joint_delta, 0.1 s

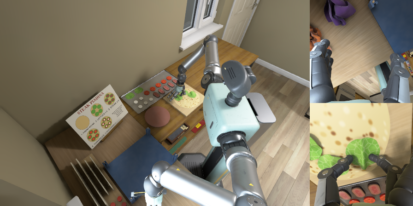R joints 33 111 -81 125 -42 -9 77, 198 -525 38, -1 -1 -100, 91 42 -1, 33, tips 0 -27 145, 23 101 130, 0 24 146, -23 100 132. L joints -24 130 24 117 -66 29 -129, 450 367 296, 0 0 -100, 0 -100 0, 126, tips 0 76 145, 23 -74 147, 0 -74 147, -23 -74 147. Torso joints 802. Base. Camera 457 542 1216, -2 -64 -77, -100 3 1

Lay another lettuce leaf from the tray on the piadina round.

R499503504503498502482498t500501500i500499501m500498500r500502498 B500500500
